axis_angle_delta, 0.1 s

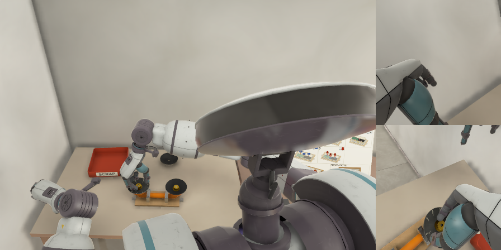R 677 120 109, 3 -34 -94, -9 93 -34, 17, tips 21 34 153, 22 88 155, 9 55 93. L 621 456 191, 46 20 -86, -50 -75 -44, 72, tips 21 5 153, 22 -121 154, 8 -54 93. Base. Camera -144 243 980, 77 -30 -57, -34 -94 4

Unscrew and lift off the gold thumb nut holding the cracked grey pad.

right position: 0.4 -2.1 0.0; rotation: -0.65 0.76 -0.05 0.3; gripper: 1.6; thumb: 0.0 0.0 0.0; index: 0.0 -0.4 -0.1; middle: 0.0 0.0 0.0
left position: 0.0 -0.1 0.1; rotation: 0.00 -0.94 0.35 0.1; thumb: 0.0 0.0 0.0; index: 0.0 0.0 0.0; middle: 0.0 0.0 0.0
base: 0.0 0.0 0.0
